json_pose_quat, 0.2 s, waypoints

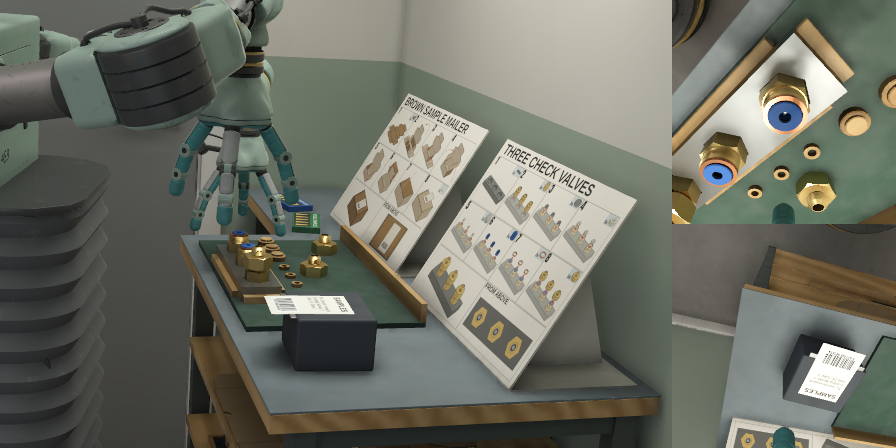R 403 -135 256, 0 0 -100, 0 100 0, 142, tips 0 -82 147, 71 41 147, -71 41 147. L 380 406 88, 0 0 -100, -1 100 0, 142, tips 0 82 147, 70 -41 147, -70 -41 147. Base. Camera 502 -1451 572, 2 97 -25, 100 0 7
{"right": {"position": [0.403, -0.135, 0.256], "rotation": [0.002, -0.001, -1.000, 0.000], "gripper": 0.142, "thumb": [0.000, -0.082, 0.147], "index": [0.071, 0.041, 0.147], "middle": [-0.071, 0.041, 0.147]}, "left": {"position": [0.380, 0.406, 0.088], "rotation": [0.001, -0.004, 1.000, -0.002], "gripper": 0.142, "thumb": [0.000, 0.082, 0.147], "index": [0.070, -0.041, 0.147], "middle": [-0.070, -0.041, 0.147]}, "base": [0.000, 0.000, 0.000]}

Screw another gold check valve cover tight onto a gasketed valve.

{"right": {"rotation": [0.001, -0.002, -1.000, 0.000]}, "left": {"position": [0.382, 0.408, 0.089], "gripper": 0.127, "thumb": [0.000, 0.067, 0.147], "index": [0.060, -0.035, 0.147], "middle": [-0.060, -0.035, 0.147]}}
